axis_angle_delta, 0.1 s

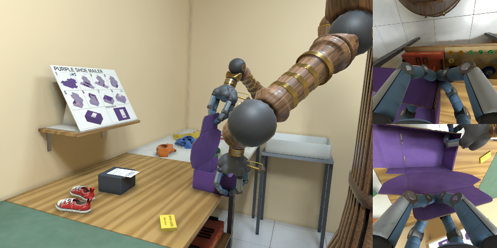R 569 -66 287, 25 33 -91, 66 63 41, 3, tips 0 -11 177, 10 0 178, -1 11 178, -10 1 178. L 443 104 21, 14 -19 -97, -63 74 -24, 19, tips 0 16 168, 12 4 166, 8 -23 170, -20 9 169. Base. Camera 206 1184 471, 37 -91 -16, -92 -38 3

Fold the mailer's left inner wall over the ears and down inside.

right position: 0.1 0.0 -0.1; rotation: -0.89 -0.24 -0.40 0.1; gripper: 0.0; thumb: 0.4 2.2 -1.6; index: -2.8 1.2 -2.1; middle: 0.0 -4.3 -3.8; ring: 3.8 -0.2 -3.2
left position: 0.0 0.1 -0.6; rotation: -0.98 0.17 0.00 3.9; gripper: 0.4; thumb: 0.0 -0.2 -0.1; index: -0.7 -0.4 -0.4; middle: -0.8 1.7 -0.9; ring: 1.5 -0.9 -0.8
base: 0.0 0.0 0.0
